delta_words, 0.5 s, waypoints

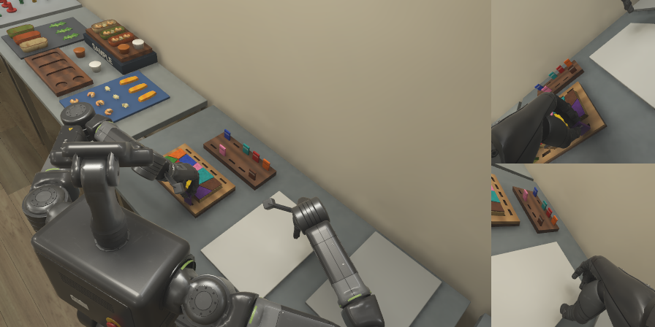R 205 873 590, -1 100 0, 30 0 95, 34, tips 15 13 124, 15 81 126, 6 43 74, -10 40 66, -22 39 60. L -127 906 717, -1 100 0, -72 -1 -69, 2, tips 15 -37 124, 23 -55 125, 6 -53 126, -10 -43 56, -22 -42 51. Base. Camera 986, 4 73 69, 100 -6 0

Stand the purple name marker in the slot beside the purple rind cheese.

R away 1 open 1t500500500i500500500m500500500r500500500l500500500 L right 4 down 2 away 4 tipaway 3 cw 4 tipright 1 close 2t500489497i500505498m500506497r500500500l500500500 B500500500
